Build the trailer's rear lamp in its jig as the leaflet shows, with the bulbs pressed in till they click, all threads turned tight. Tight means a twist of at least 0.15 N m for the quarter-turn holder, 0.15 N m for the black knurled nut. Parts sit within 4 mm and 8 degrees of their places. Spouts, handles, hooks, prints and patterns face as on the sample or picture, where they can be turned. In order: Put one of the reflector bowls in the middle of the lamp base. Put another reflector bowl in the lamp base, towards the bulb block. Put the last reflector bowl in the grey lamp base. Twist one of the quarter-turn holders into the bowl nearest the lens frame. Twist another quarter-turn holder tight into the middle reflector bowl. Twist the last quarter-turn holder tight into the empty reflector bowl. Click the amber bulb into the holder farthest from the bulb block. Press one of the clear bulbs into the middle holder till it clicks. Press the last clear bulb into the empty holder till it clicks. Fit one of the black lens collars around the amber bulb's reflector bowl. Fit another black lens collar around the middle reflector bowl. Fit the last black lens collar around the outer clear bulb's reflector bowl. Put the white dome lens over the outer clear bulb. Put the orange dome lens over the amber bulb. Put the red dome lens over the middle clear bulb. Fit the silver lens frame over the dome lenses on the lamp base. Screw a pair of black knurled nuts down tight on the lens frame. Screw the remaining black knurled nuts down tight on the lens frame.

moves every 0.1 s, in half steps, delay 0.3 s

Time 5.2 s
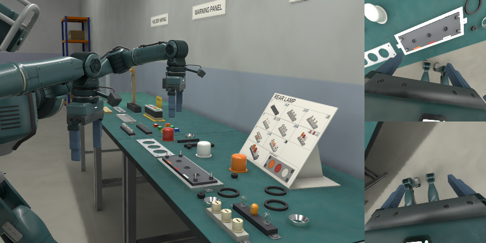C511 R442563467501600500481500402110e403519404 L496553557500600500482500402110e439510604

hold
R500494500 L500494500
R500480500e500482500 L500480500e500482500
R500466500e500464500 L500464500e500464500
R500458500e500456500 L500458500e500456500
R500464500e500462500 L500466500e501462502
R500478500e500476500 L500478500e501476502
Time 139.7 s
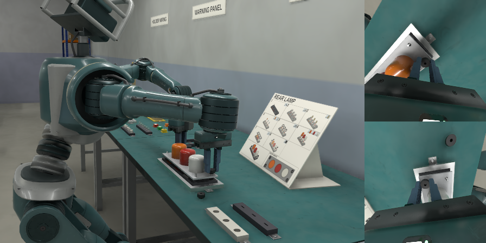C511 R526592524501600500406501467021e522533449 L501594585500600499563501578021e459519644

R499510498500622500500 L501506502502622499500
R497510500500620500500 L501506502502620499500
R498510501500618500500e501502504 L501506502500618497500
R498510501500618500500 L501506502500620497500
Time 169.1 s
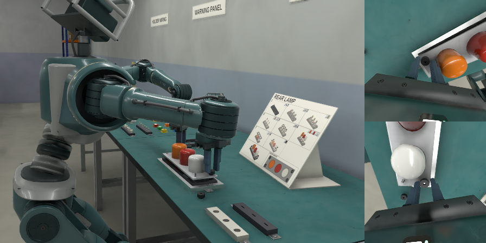C511 R526591524501600500579500561027e522536449 L501591585500600500466500406027e458520645

R497472490500438500500 L511478552500418500500
R492480478500424500500 L516486577500410500500
R486488463500414500500 L520492595500404500500e454492529
R481494454500408500500 L522498603500398500500
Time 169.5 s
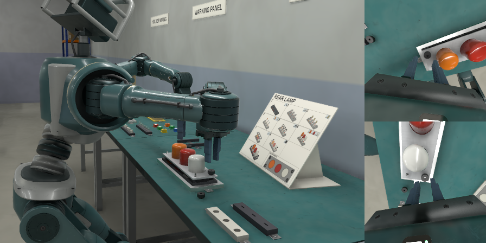C511 R526582524501600500569499572029e522531449 L502580588500600500488500401037e455514646

R478500444500404500500 L523500605500396500500
R474504436500402500500 L521506606500396500500
R477512439500400500500e457496440 L519518597500398500500
R479522445500398500500 L518532586500398500500
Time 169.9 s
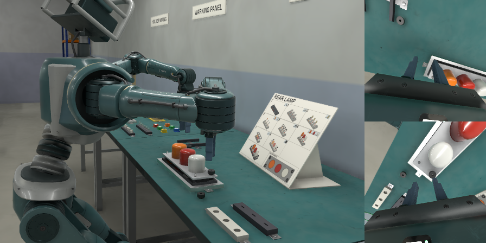C511 R523579517501600500516500599037e518531442 L505578607500600500555500416037e446513652

R485534456500398500500 L514548568502402499500e492512506
R488542466500400500500 L510558548502408499500
R491544476500404500500 L506558526500420500500
R494542487500408500500 L502554509500436500500
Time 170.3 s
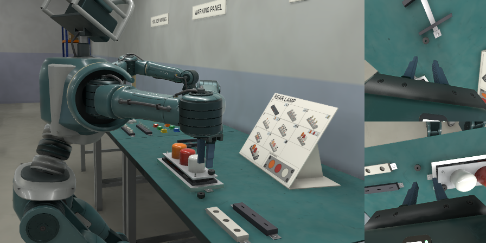C511 R519582504501600500446500584037e510531430 L509582628500600499597500477037e440516656

R497538493499414498500 L501540502502462499500
R499532496499422498500 L500528500
R502524499500442500500 L500514500500498500500
R501518502500460500500
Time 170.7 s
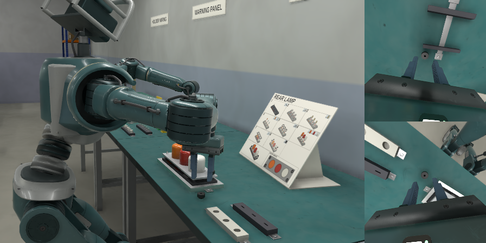C511 R517591499500600500404500529037e505534425 L510594635500600500594500535037e441520656

R500510500500480500500
hold
hold
L500500500
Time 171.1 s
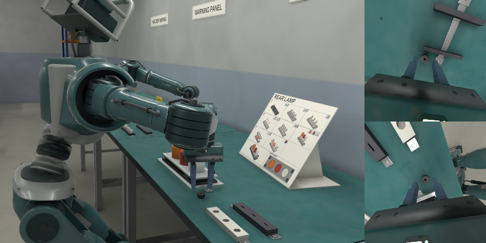C511 R517596498501600500401501485037e505535425 L510598635500600500591500541037e441522656

R500500500500500500500 L500502500
R500512500 L499514498
R500524500 L497526500
R500530500 L497530500
R499526498500500500479e503498503 L500526500500500500479
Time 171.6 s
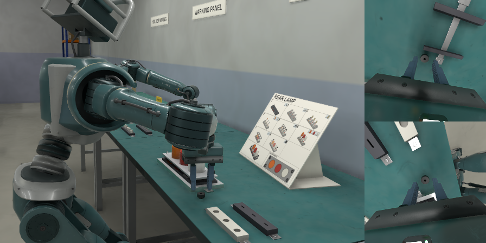C511 R517597498501600500402501482037e505536425 L510598635500600500591500541037e441522656

Re501496502 L502514499
R502504499 L500506500
hold
hold
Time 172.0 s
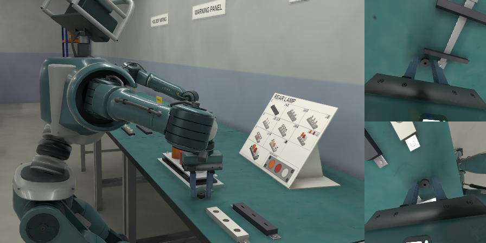C511 R517603498501600500402501482031e505537425 L510604635500600501591500541031e442524656

hold
R500500500500496500500 L500498500
R500492500500472500490 L500484500500500500490
R501482502500444500500 L502464499500498500500
R500470503500428500500 L500446500500486500500
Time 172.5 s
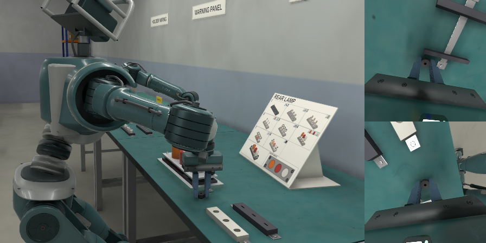C511 R517603498501600500402501482022e505536425 L510604635500600501591500541021e442524656

R499462506500420500500 L497436497500470500500
R498458510500414500500 L492442483500448500500
R498456517500408500500 L486452467500428500500e493468498
R496460524500406500500 L477464446498416501500e501470494
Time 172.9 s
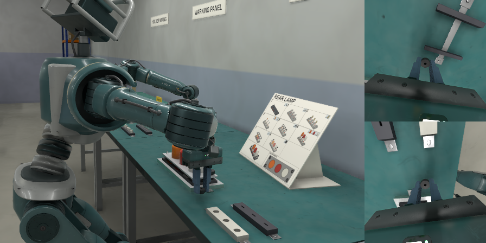C511 R517598498501600500417501444021e505535425 L510595635500600501588500547021e441522656

R495468529500404500500 L469476427498408501500e502474493
R495478535500402500500e529492533 L463488412500402500500
R494486541500400500500e533488538 L462496408500400500500
R494492543500404500500 L460498406500398500500
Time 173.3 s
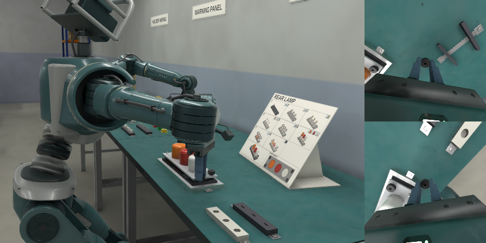C511 R516589502501600500470500405021e507533427 L507586626500600500552500586021e439516656

R493500542500406500500 L460500409498398501500
R494502538500410500500 L461500410497398500500
R496504534500412500500 L464502414499398498500
R496506527500418500500 L467504421500400500500e538476467
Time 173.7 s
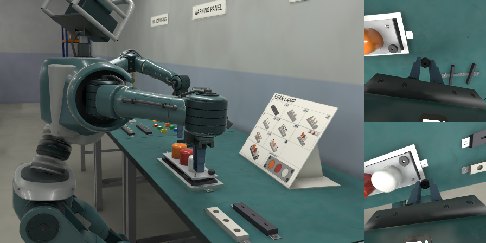C511 R515587510501600500532500405021e514531435 L500585609500600500491500600021e442511653

R495508522500424500500 L472508430498402501500e538476464
R497510513500442500500 L476512445498406501500
R499510506500464500500 L482518458498414501500
R501508502500484500500 L489520473500434500500
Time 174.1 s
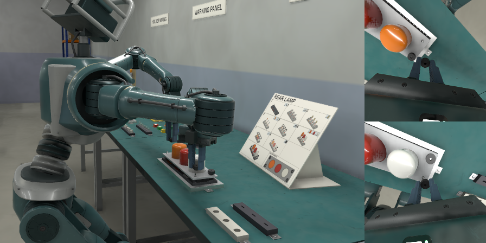C511 R513588517501600500586499449021e518532442 L492585588501600500421500562021e450507648

R500504500500494500500 L494520487500452500500
L499514496499474498500
hold
L500500500500498500500
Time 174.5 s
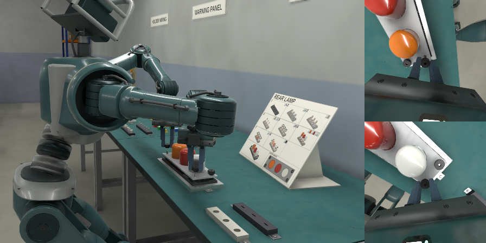C511 R513589519501600500595499470021e519533444 L489589580500600500401500512021e456505642

hold
L500500500
R500506500 L501506502
R498512501 L500514503
R498518501 L500518500
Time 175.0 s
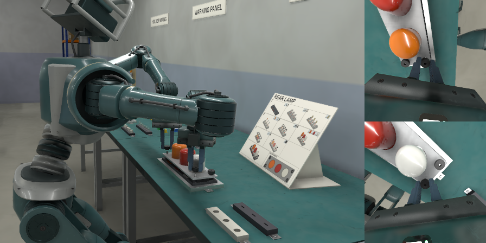C511 R513589519501600500596499470021e519533444 L488590580501600500400501503021e457506642

R500518500 L500518500
R500512500 L500512500
R500508500500504500500
R500508500501542502500
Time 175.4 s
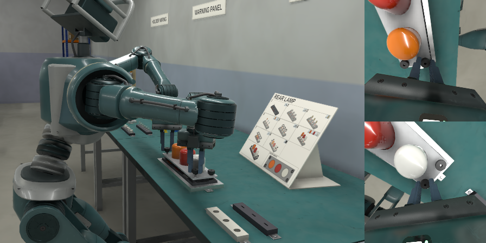C511 R513592519501600500596499470021e520534444 L488593580500600500400501504021e457507642

R500508500500588500500 L500506500500506500500
R500508500500614500500e499504496 L500506500500544500500
R500508500500620500500e500502500 L500506500500588500500
R500508500500620500500e500502500 L498506501500612500500
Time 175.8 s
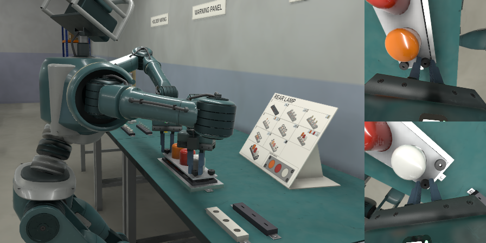C511 R513592519501600500592499460021e519535444 L489593580500600500400500504021e458507642

R500508500500618500500 L498506501500618500500
R499508498500620500500 L500506503500620500500e500508503
R499508498500620500500 L500506503500620500500
R499508498500620500500 L501506502500620500500
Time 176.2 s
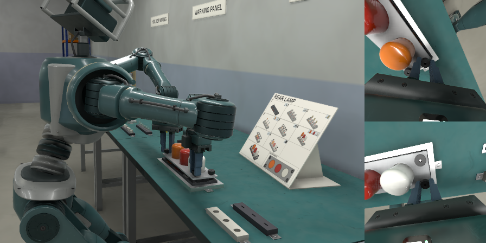C511 R513592519501600500532500405021e519535444 L489593580500600499415501553021e458509642

R499508498500620500500 L501506502500622500500e501508502
R499508498500620500500 L501506502500620500500
R499508498500620500500 L501506502500620500500
R499508498500620500500 L501506502500620500500e500506503
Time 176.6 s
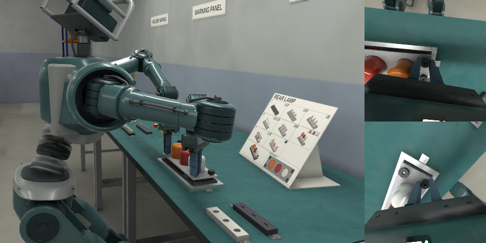C511 R513592519501600500448500414021e519536444 L489593580500600500485500599021e458510643

R499508498500620500500 L501506502500622500500
R497508500500620500500e500504500 L501506502500622500500
R497508500500620500500e500502500 L501506502500620500500
R497508500500620500500e499508498 L501506502500620500500
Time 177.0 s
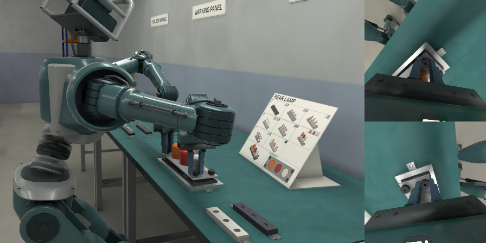C511 R513592519501600500402501483021e519538444 L489594580500600500565500576021e458511643

R497508500498620501500e500508500 L501506502500620500500
R497508500498620501500 L501506502500618500500
R497508500500618500500 L501506502500618500500e502504499
R497508500500618500500 L501506502500620500500
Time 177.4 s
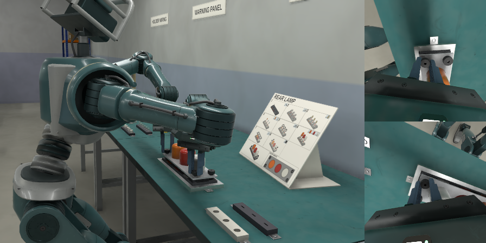C511 R513592519501600500417501555021e519539444 L489594580500600500600500509021e458512644

R497508500498620501500 L501506502500622500500
R498508501501620502500 L500506500500620500500e500504503
R498508501501620502500 L500506500500620500500
R498508501501618502500 L500506500500620500500
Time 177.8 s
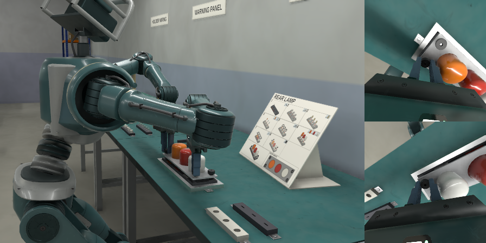C511 R513592519501600500498500600021e519540444 L488594580500600500564500423021e458513644

R498508501501614502500e500504500 L500506500500620500500e500504503
R498508501501578502500 L500506500500622500500
R498508501501532502500 L500506500500616500500
L500506500500576500500
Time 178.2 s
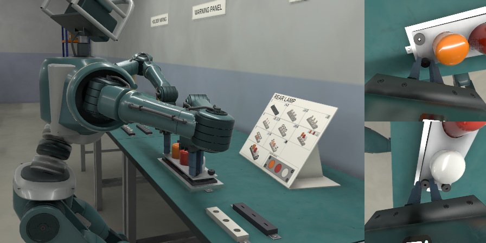C511 R513592519501600500574499567021e518542444 L488594580500600500484500401021e457514644

hold
hold
L500506500500502500500
hold
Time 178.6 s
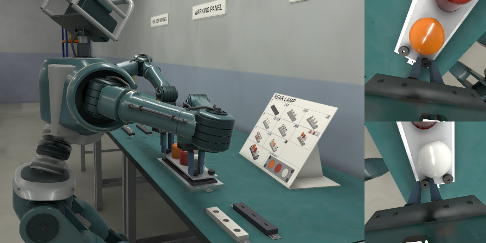C511 R513592519501600500593499538021e518542444 L488594580500600500421500439021e457515645

hold
R498508501500500500510 L500506500500500500510
R498508501500500500506 L500506500500500500506
hold
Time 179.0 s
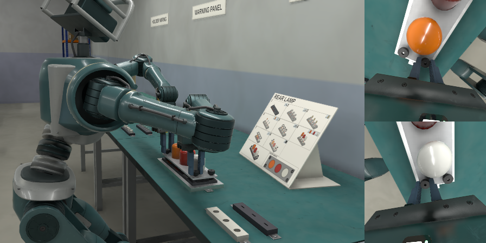C511 R513592519501600500593499538021e518542444 L488594580500600500419500441021e457515645

hold
R500498500501496502500 L500500500500494500500
R500498500501456502500 L500500500500454500500e502490496
R500500500500410500500 L500498500500410500500
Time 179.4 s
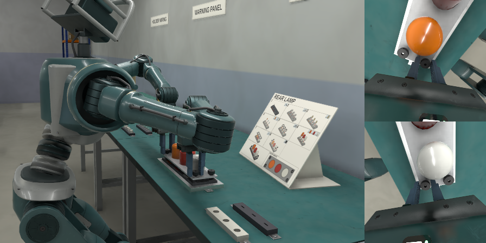C511 R513594519501600500593499538027e519542444 L488594580500600500419500441027e457515645

R500500500500382500500 L502498499500384500500
R501498502500378500500 L500500500500378500500
R501498502500378500500 L500500500500378500500e500496500
R500500500502378499500 L500498500499378498500
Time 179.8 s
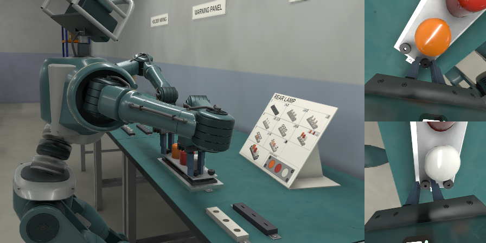C511 R513593519501600500576500565027e518542444 L488594580500600500442500419027e458514644

R500500500502376499500 L501498502499376498500e497490500
R500498500500376500500 L501498502500376500500
R500498500500376500500e502490499 L500498500500376500500
R500500500500376500500 L500500500500376500500
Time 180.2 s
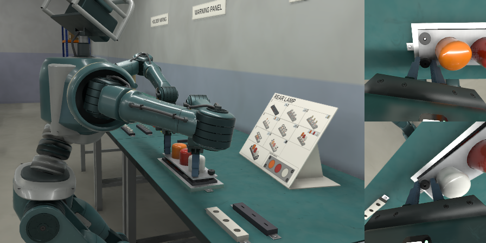C511 R513593519501600500498500600027e519541444 L489594580500600500526500403027e458514644

R500500500500378500500 L500500500500378500500e502494496
R500500500500378500500 L500500500498378501500
R502500499500378500500 L500500500499378498500
R499500498500378500500e500490497 L500502500500378500500e500496500
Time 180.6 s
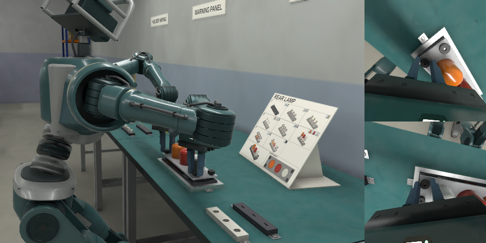C511 R513593519501600500420501560027e519539444 L489594580500600500592500461027e458512644

R500500500500378500500 L500500500500378500500
R500500500500378500500 L500500500500378500500e500490497
R500502500500378500500 L498500501500378500500
R500500500500378500500 L500500500500378500500
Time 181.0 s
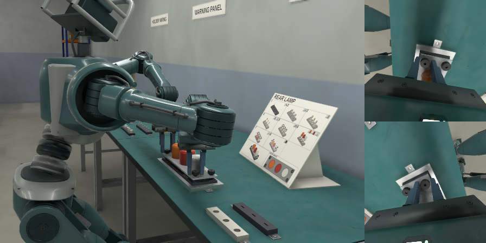C511 R513593519501600500403501476027e519538444 L489594580500600500588500547027e458511643

R500500500500378500500 L500500500500378500500e499490498
R500500500500378500500 L500500500500378500500
R502500499500376500500e500492500 L500500500500376500500
R502500499500378500500 L500500500500378500500
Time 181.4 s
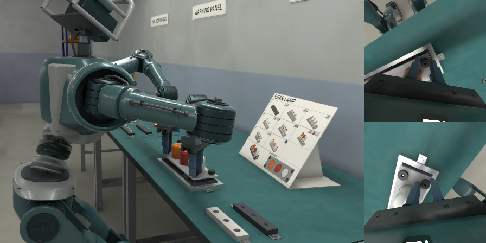C511 R513593519501600500458500409027e519537444 L489594580500600500519500598027e458510643

R500500500500378500500 L500500500500378500500e501490494
R500500500500378500500 L499502498500378500500
R500500500500378500500e501490502 L499500498500378500500
R501500502500384500489 L500500500500384500489
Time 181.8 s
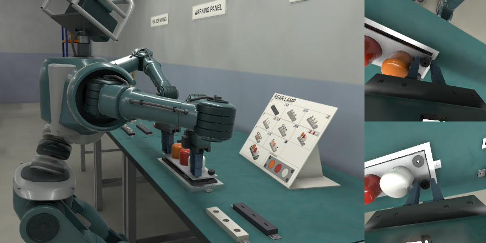C511 R513593519501600500545500411027e519536444 L489594580500600499435500576027e458508642

R501500502500422500500 L500500500500422500500
R500500500500468500500 L500500500500468500500
hold
R500500500500506500500 L500500500500506500500
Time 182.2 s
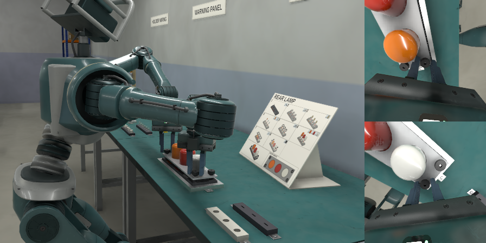C511 R513593519501600500597499477026e519534444 L488594580500600500400500499027e458507641

R500500500500546500500 L500500500500546500500
R500502500500592500490 L500500500500592500490e500502503
R499502498500616500500 L501500502500616500500
R499502498500622500500 L501500502500622500500
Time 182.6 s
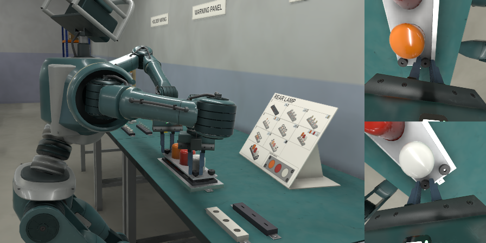C511 R513593519501600500599499490022e519534444 L488594580501600500401500486021e458506641

R499502498498622501500 L501500502500622500500e498508504
R499502498498624501500e501498502 L498500501500624500500
R500502500500624500500 L498500501502624499500
R498502501500624500500 L500500503502624499500
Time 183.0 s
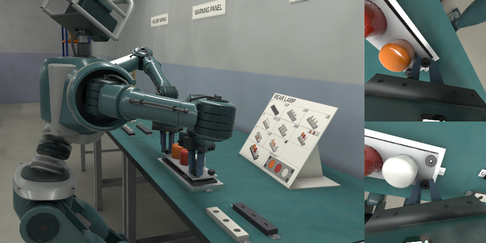C511 R513593519501600500566500425021e519536444 L489594580500600499418501557021e458508642

R498500501500624500500 L501500502500624500500e500506503
R498500501501622502500 L501500502500622500500
R498500501501622502500 L501500502502624499500
R498502501500624500500 L501500502502624499500e500506503
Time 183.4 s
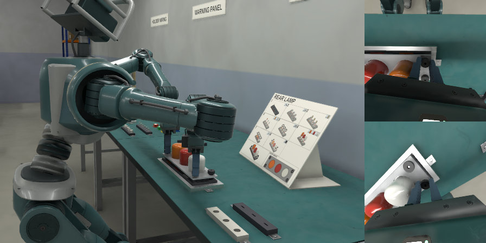C511 R513593519501600500481500402021e519536444 L489594580500600499495501600021e458510643

R498502501500624500500 L501500502500624500500
R498502501501624502500e500502500 L501500502500624500500e498502504
R500502503501622502500 L501500502502622499500
R500500503500622500500 L501500502502622499500
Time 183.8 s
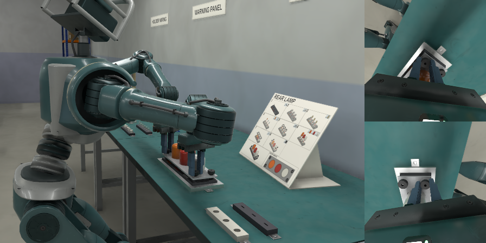C511 R513593518501600500412501453021e519538444 L489594580500600500574500567021e458511643

R500500503500624500500 L501500502500624500500e500502500
R500502503501624502500 L501500502500624500500
R500500503500624500500 L501500502500624500500
R501500502500622500500e500502500 L501500502500622500500e498504504
